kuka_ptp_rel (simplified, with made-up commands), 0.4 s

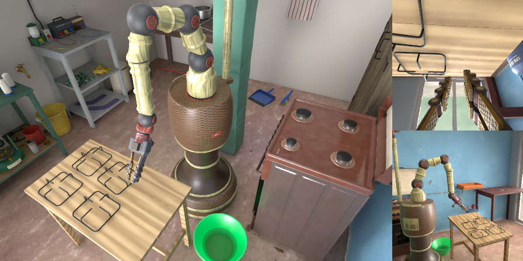R joints 68 21 45 110 -20 -40 2, 294 -497 787, 45 -53 -72, 77 64 0, 25. Torso joints 206. Base. Camera 1055 -500 1658, -69 30 -66, 44 90 -4

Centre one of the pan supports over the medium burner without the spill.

PTP_REL {A1 6.72, A2 6.87, A3 -2.93, A4 -8.89, A5 -4.15, A6 4.19, A7 2.92}
